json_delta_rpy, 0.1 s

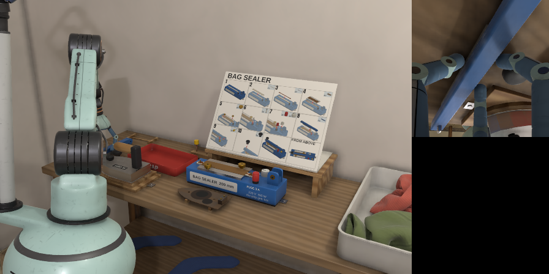R 447 270 30, -4 -19 -98, -17 -97 19, 46, tips 0 -31 147, 27 15 146, -26 15 146. Base. Camera -847 -668 665, 87 33 -35, 35 -94 -1

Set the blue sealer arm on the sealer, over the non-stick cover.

{"arm": {"grip": 0.28, "thumb": {"thumb_x": 0.0, "thumb_y": 2.0, "thumb_z": 0.0}, "index": {"index_x": -2.0, "index_y": -1.0, "index_z": 0.0}, "middle": {"middle_x": 3.0, "middle_y": -1.0, "middle_z": 0.0}}}
